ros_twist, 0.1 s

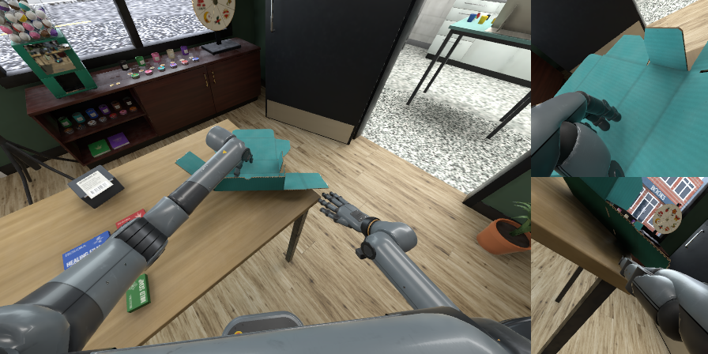R 426 -292 -14, 22 10 -97, 91 35 24, 27, tips 57 103 74, 33 140 100, 6 153 101, -22 144 97. L 677 33 40, -11 6 -99, -89 45 12, 96, tips 17 13 122, 29 -106 123, 6 -107 124, -18 -107 121. Base. Head -6 50. Camera 126 -8 642, 63 -6 -77, -10 -100 0

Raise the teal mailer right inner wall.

right_twist: {linear: {x: 0.068, y: 0.025, z: -0.004}, angular: {x: 0.00, y: 0.00, z: 0.00}}
right_gripper: {position: 0.027}
right_thumb: {thumb_x: 0.000, thumb_y: 0.000, thumb_z: 0.000}
right_index: {index_x: 0.000, index_y: 0.000, index_z: 0.000}
right_middle: {middle_x: 0.000, middle_y: 0.000, middle_z: 0.000}
right_ring: {ring_x: 0.000, ring_y: 0.000, ring_z: 0.000}
left_twist: {linear: {x: 0.000, y: 0.000, z: 0.000}, angular: {x: 0.00, y: 0.00, z: 0.00}}
left_gripper: {position: 0.096}
left_thumb: {thumb_x: 0.000, thumb_y: 0.000, thumb_z: 0.000}
left_index: {index_x: 0.000, index_y: 0.000, index_z: 0.000}
left_middle: {middle_x: 0.000, middle_y: 0.000, middle_z: 0.000}
left_ring: {ring_x: 0.000, ring_y: 0.000, ring_z: 0.000}
cmd_vel: {linear: {x: 0.000, y: 0.000}, angular: {z: 0.00}}
head: {pan: 0.00, tilt: 0.00}
